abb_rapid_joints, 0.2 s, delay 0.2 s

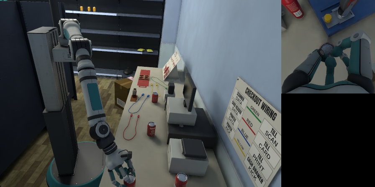R joints 73 91 47 75 19 47, 372 -731 80, 47 -44 -77, -85 -1 -52, 35, tips 0 23 111, 25 -8 108, 20 23 148, 16 -16 84, -32 -13 149. Torso joints 981. Base. Camera 306 -1207 760, 17 87 -46, 98 -16 5
MoveAbsJ [72.7,91.5,47.0,74.5,19.5,46.9], vmax, fine, tool0;
g_MoveTo 34.8;
Set_thumb [0.0,22.8,111.3];
Set_index [25.2,-8.3,108.3];
Set_middle [20.1,23.4,148.0];
Set_ring [16.1,-15.9,84.1];
Set_little [-31.7,-13.4,148.7];
Set_torso [981.5];
Set_base [0.0,0.0,0.0];

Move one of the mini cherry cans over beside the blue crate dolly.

MoveAbsJ [72.7,91.8,46.7,74.4,19.4,47.0], vmax, fine, tool0;
g_MoveTo 47.4;
Set_thumb [0.0,31.6,90.2];
Set_index [25.4,-8.5,108.7];
Set_middle [25.8,31.5,147.9];
Set_ring [12.6,-17.2,93.1];
Set_little [-43.5,-17.8,148.6];
